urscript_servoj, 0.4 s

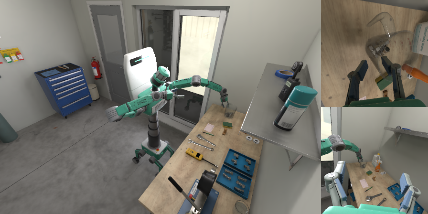R joints 157 60 64 128 102 15 29, 403 -125 1425, 56 83 -7, 83 -55 6, 116. L joints 120 2 -39 67 53 -46 49, 682 533 1024, 39 7 -92, 91 16 39, 36. Torso joints 334. Base. Camera 886 -1068 2036, -48 66 -58, 81 59 0
servoj([2.7435, 1.0462, 1.1209, 2.2355, 1.7842, 0.2578, 0.5061]) # right
rq_move(0) # right
servoj([2.0979, 0.0430, -0.6845, 1.1645, 0.9190, -0.7943, 0.8520]) # left
rq_move(176) # left
set_torso([0.334])
set_base([0.000, 0.000, 0.0000])

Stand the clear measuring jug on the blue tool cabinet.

servoj([2.0970, 0.0431, -0.6857, 1.1622, 0.9177, -0.7966, 0.8540]) # left
rq_move(255) # left
